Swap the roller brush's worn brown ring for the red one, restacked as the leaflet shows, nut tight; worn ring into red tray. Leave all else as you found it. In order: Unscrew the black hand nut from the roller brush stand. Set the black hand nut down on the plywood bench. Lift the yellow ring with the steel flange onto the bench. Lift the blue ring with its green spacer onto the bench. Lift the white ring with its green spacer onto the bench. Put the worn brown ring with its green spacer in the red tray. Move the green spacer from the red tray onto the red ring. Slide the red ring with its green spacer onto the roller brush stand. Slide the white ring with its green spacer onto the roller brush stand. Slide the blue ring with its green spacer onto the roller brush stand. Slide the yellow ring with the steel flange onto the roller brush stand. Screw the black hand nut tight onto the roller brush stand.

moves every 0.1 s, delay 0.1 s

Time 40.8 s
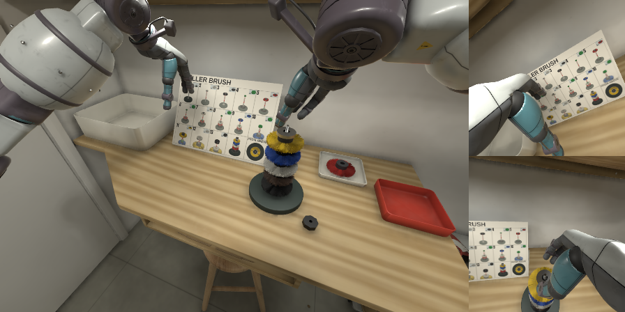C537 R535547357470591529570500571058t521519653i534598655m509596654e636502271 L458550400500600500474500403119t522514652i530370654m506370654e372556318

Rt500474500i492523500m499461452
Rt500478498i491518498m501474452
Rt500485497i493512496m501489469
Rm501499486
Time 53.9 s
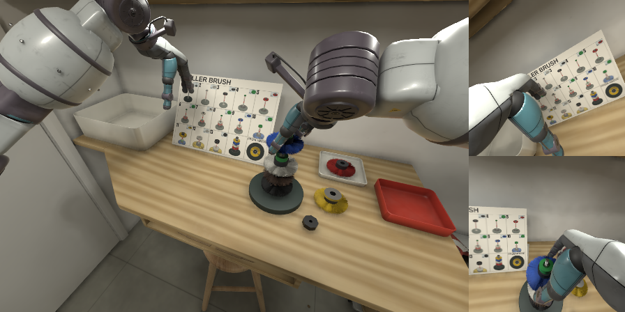C537 R536562357470590530570500571058t522504654i521611655m509555579e637509273 L458550400500600500474500403119t522514652i530370654m506370654e371555318

R495458501
R486467504
R472480509
R457491514e464484530
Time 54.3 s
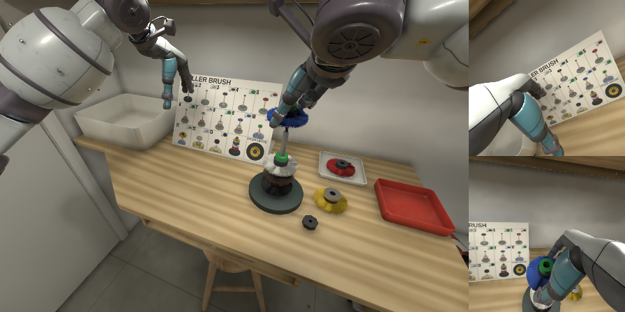C537 R534545357469590530570500571058t522505654i521611655m509555579e634501273 L458549400500600500474500403119t522514652i530370654m506370654e371555318

R449505516
R449517516
R455530514
R463539512
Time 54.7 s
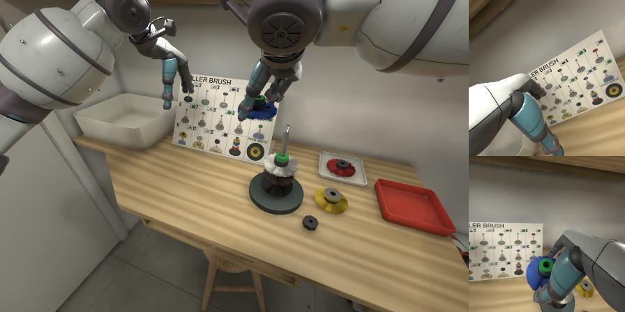C537 R515546363470591529570501571058t522505654i521611655m509555579e619498287 L458550400500600500474500403119t522514652i530370654m506370654e372555318

R471547509e473520525
R477551507e478523521
R482553505e483527518
R486555504e487529515 Le500500500
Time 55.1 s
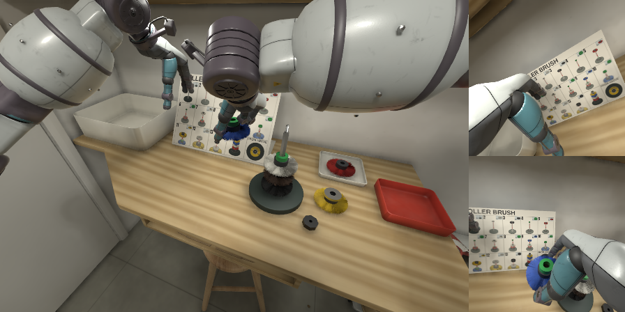C537 R501564368470591529571500571058t522505654i521611655m509555579e606505298 L458550400500600500474500403119t522514652i530370654m506370654e371555318

R491556503e490530513 Le501500500
R494556502e491531511
R496556502e494533509
R497555501e493533508
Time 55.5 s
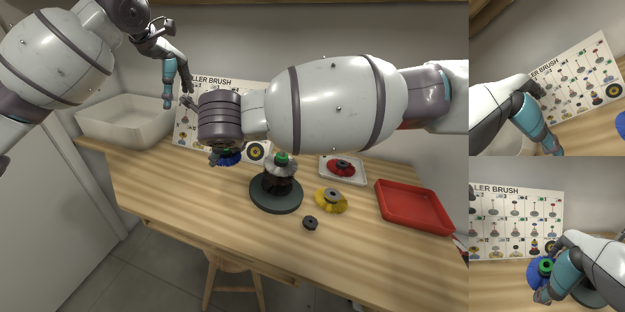C537 R496588369470591529570500571058t522505654i521611655m509555579e601518304 L458550400500600500474500403119t522514652i530370654m506370654e372556318

R498546501t500521499m500501500e493526506
R499534500
R500521500
R500514499
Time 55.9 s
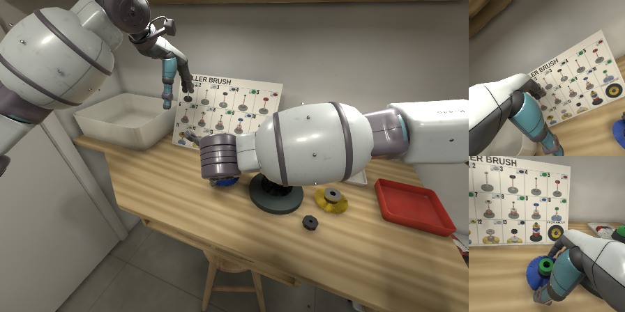C537 R495608369470591529570500571058t522505654i521611655m509556579e599529306 L458550400500600500474500403119t522514652i530370654m506370654e372556318

R500508500
R500504500
hold
hold
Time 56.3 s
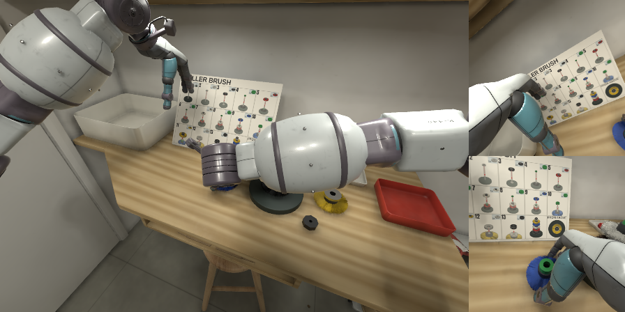C537 R495611369470591529570501571058t522505653i521611655m509556579e599532307 L458550400500600500474500403119t522514652i530370654m506370654e372556318

R500501500t500510500i501490500
R500500500t499500500i500499500
Rt500499500i500501500
Rt500499500
Ri500501500
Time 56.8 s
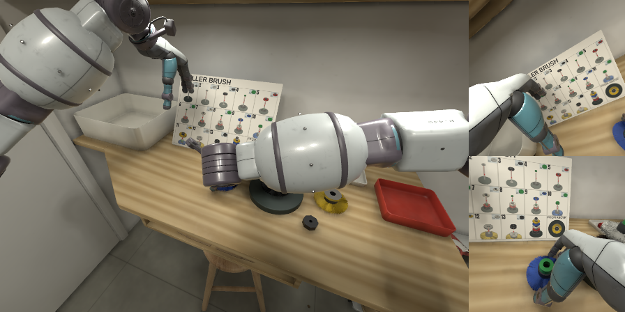C537 R495612369470591529570501571061t522503653i521613655m509556579e599532307 L458550400500600500474500403119t522514652i530370654m506370654e372556318

R500498500t500499500
R500491500t500495500i500504500m500500501
R500481500t500490500i500509500m500499506
R501468500i500509500m500498509
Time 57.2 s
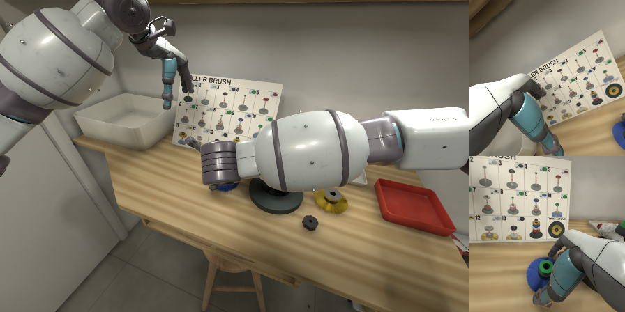C537 R495609369470591530570500571066t522499653i521616655m509556580e599531306 L458550400500600500474500403119t522514652i530370654m506370654e371556318

R501458500m500498509
R501451499m500500507
R502449498m500501505e504468493
R505448498
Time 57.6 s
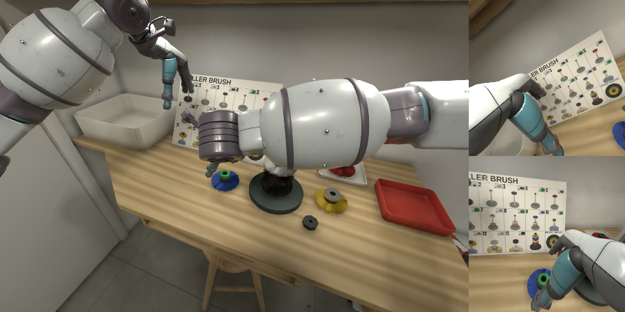C537 R496591369470591530570500571076t522492653i521623655m509554590e600522305 L458550400500600500474500403119t522514652i530370654m506370654e372556318

R508448498
R511449497
R515451496
R520453494
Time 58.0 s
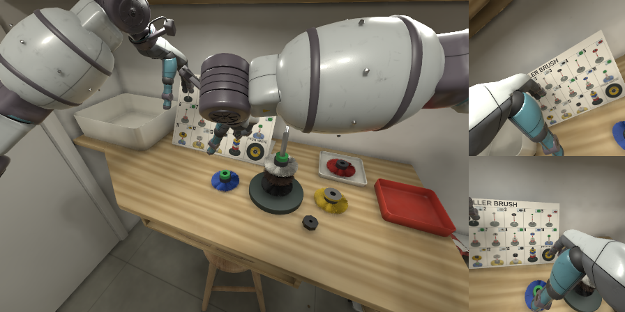C537 R499569368470590530570500571076t522492653i521623655m509555592e604510300 L458550400500600500474500403119t522514652i530370654m506370654e372556318

R525456492e522476478
R532462490
R539469488
R545479487
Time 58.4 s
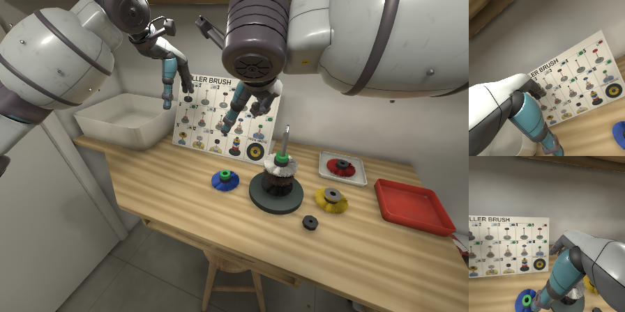C537 R511552365470590530570500571076t522492653i521623655m509555592e614501291 L458550400500600500474500403119t522514652i530370654m506370654e372556318

R547487486
R544495487e535502467
R537498489
R525500492
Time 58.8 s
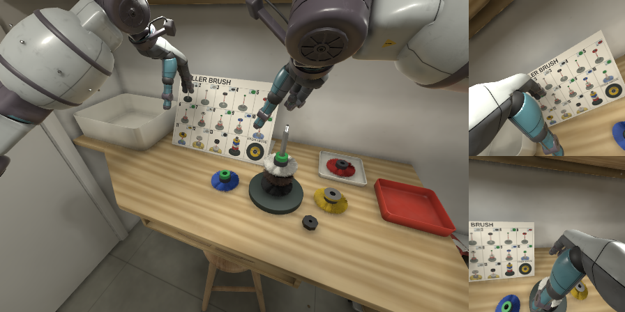C537 R530547359469590530570500571076t522492653i521623655m509555592e630500277 L458550400500600500474500403119t522514652i530370654m506370654e371556318

R515501496
R506501499
hold
hold
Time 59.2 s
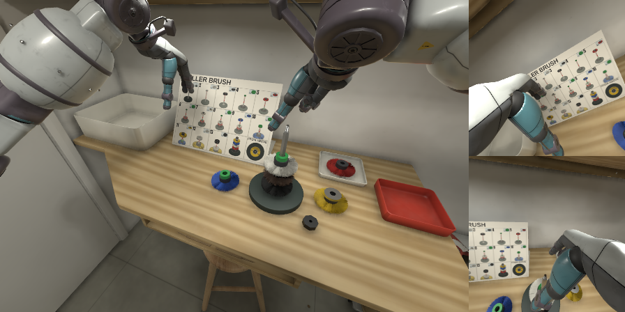C537 R536547357469590530570500571076t522492653i521623655m509555592e636502271 L458550400500600500474500403119t522514652i530370654m506370654e371556318

hold
R501508500 L500500500
R502518499
R501530499
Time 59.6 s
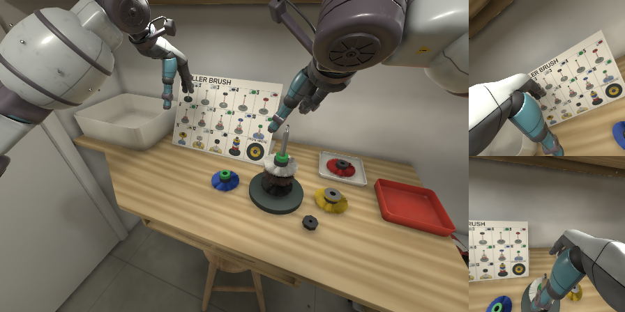C537 R536549357470591530570500571076t522492653i521623655m509555592e636502271 L458550400500600500474500403119t522514652i530370654m506370654e372556318

R500537500
R500540501e501516505
R501541500
R500540500
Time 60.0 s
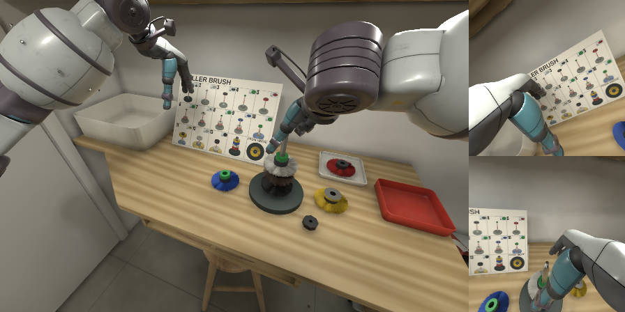C537 R536564357470591530570500571076t522492653i521623655m509555592e637509273 L458550400500600500474500403119t522514652i530370654m506370654e371556318

R500539500
R500532500
R500524500
R500515500
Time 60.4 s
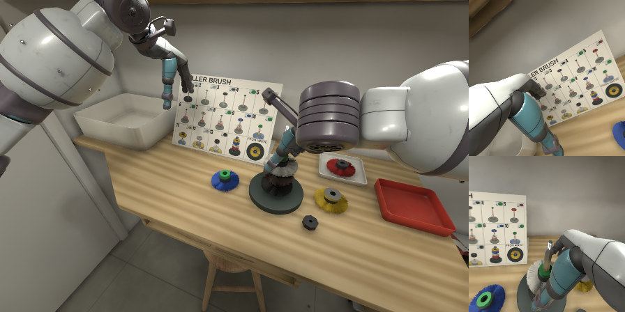C537 R536580357470591530570500571076t522492653i521623655m509555592e637518275 L458550400500600500474500403119t522514652i530370654m506370654e371556318

R500510500
R500505500
R500502500
hold
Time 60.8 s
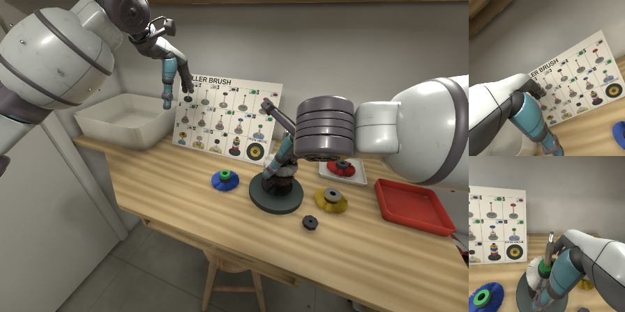C537 R536583357470591530570500571076t522492653i521623655m509555592e637521276 L458550400500600500474500403119t522514652i530370654m506370654e371556318

hold
Rt500504500i500497500
Rt500507500i500494500
Rt499510500i500492500
Rt499510500i500491500
Rt500510500i500490500
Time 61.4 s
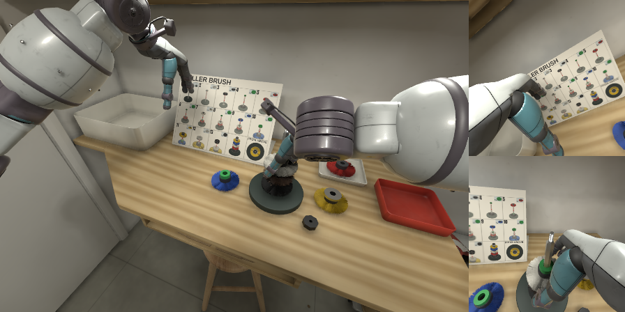C537 R536583357470591530570500571066t522499653i521617655m509555592e637521276 L458550400500600500474500403119t522514652i530370654m506370654e372556318

Rt500502500i500499500
Rt501509501i501492501m500500498
Rt501518500i502484501m500499496
Rt501521500i502480501
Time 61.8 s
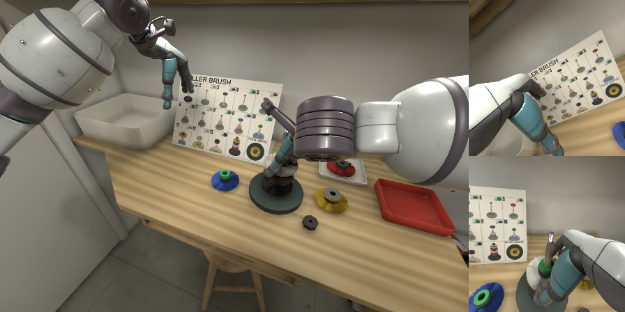C537 R536583357470591530570500571059t521504653i521613655m509555592e637521276 L458550400500600500474500403119t522514652i530370654m506370654e372556318

Rt500522500i501479500m500500496
Rm500500496
Rm500500496
Rt501522499i502479500m500500496
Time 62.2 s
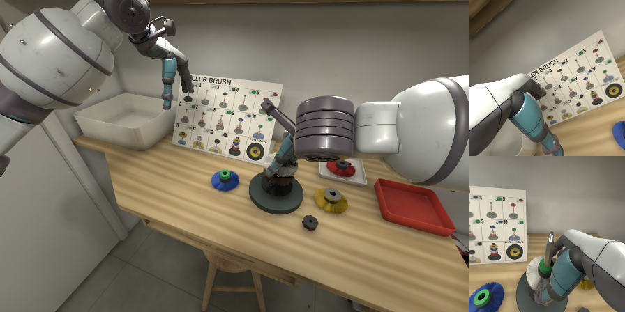C537 R536583357470591530570500571057t521505654i521611655m509554587e637521276 L458550400500600500474500403119t522514652i530370654m506370654e372556318

hold
Rm500500496
R500494500
R500484500e500488498
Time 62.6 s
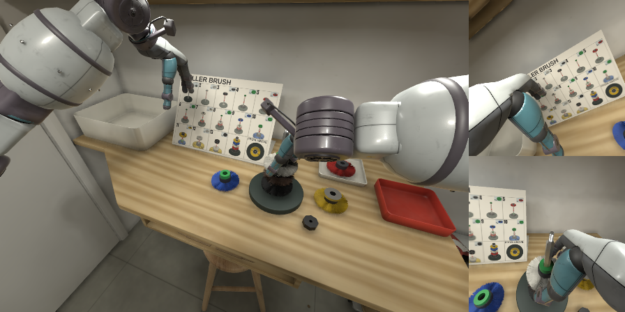C537 R536583357470591530570500571057t521505653i522611655m509554582e637521276 L458550400500600500474500403119t522514652i530370654m506370654e372556318

R500472500m500501498e501481495
R500462500e500477494
R500456500
R500455500
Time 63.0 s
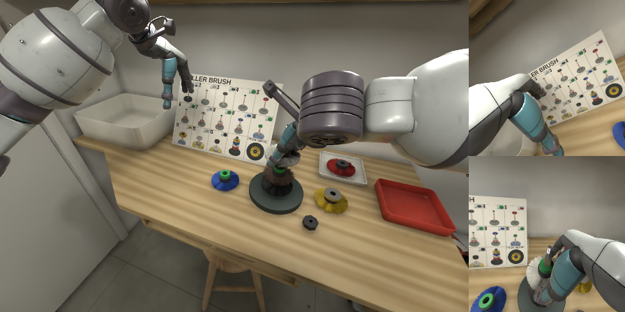C537 R536573357470591530570500571057t521505653i522611655m509555579e637514274 L458549400500600500474500403119t522514652i530370654m506370654e372556318

R500456500
R500456499
R498458498e496478495
R493465496e493478498
